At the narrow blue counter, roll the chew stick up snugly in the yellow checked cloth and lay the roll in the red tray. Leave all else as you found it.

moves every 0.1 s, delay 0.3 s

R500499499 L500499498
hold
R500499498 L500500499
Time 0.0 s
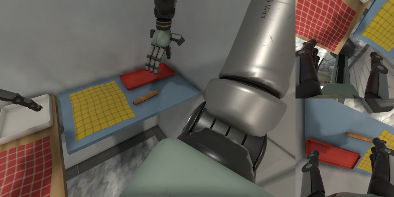C544 R516580390500600499441500419126t500425645i523574647m500574647r477574647e564493333 L415567296500600500559500581126t500576645i523426647m500426647r477426647e417488219 E446544

Re500498503 Le498498503
hold
Re501496505 Le495496502
R501500499e501495506 Le493495503
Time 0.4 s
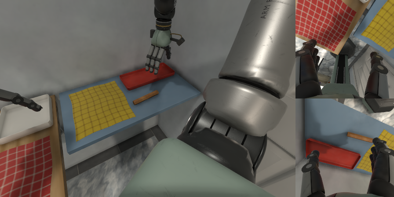C544 R516580390500600499441499419126t500425645i523574647m500574647r477574647e564493333 L415567296500600500559500581126t500576645i523426647m500426647r477426647e417488219 E446544

Re501493507 Le493493503
Re501493507 Le493493503
Re502492507 L501500498e493492503
Re502492508 Le492491504
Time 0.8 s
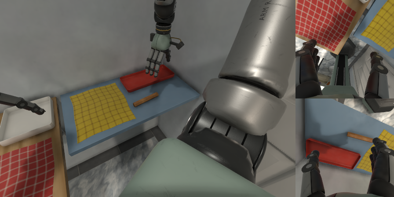C544 R516584390500600499441499419126t500425645i523574647m500574647r477574647e565496334 L415571296500600500559500580126t500576645i523426647m500426647r477426647e415490219 E446544

R501500498e501491508 Le492491504
Re501490508 Le492490505
Re501490509 Le492490505
R500499499e501490509 Le492489505
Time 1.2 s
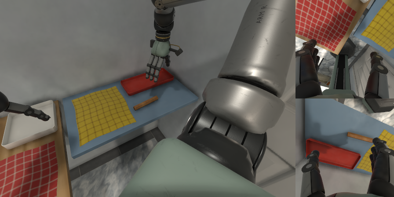C544 R516591390500600499441499419126t500425645i523574647m500574647r477574647e566499337 L415578296500600500559500581126t500576645i523426647m500426647r477426647e412493220 E446544

Re500490510 Le493489506
Re500490509 Le493490506
R501499499e500490509 Le493490506
Re499490509 Le493490506
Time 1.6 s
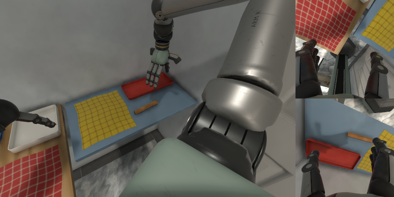C544 R516600390500600499441499419126t500425645i523574647m500574647r477574647e567503340 L416587296500600500559500581126t500576645i523426647m500426647r477426647e408498221 E446544

Re499490509 Le494490506
Re498491509 Le495490506
Re498491509 Le495490506
Re498490509 Le495491507
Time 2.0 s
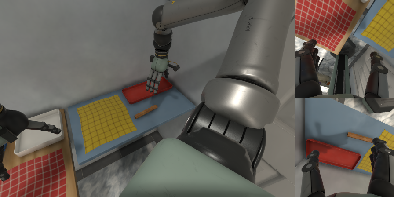C544 R516609390500600499441499419126t500425645i523574647m500574647r477574647e568508343 L416596296500600500559500581126t500576645i523426647m500426647r477426647e405502223 E446544

Re498491509 Le495491507
Re498491509 Le496491507
Re497491508 Le496491507
Re497491508 Le496491507
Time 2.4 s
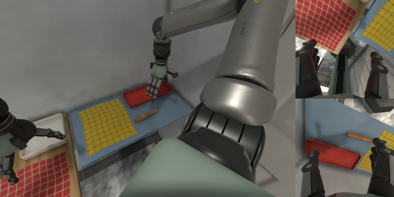C544 R516619390500600499442499419126t500425645i523574647m500574647r477574647e568512346 L416605296500600500559500581126t500576645i523426647m500426647r477426647e403506225 E446544

Re497492508 Le496492507
Re497494507 Le497493506
Re497496505 L500499498e498495505
R501498499e497496504 L500498498e499496504
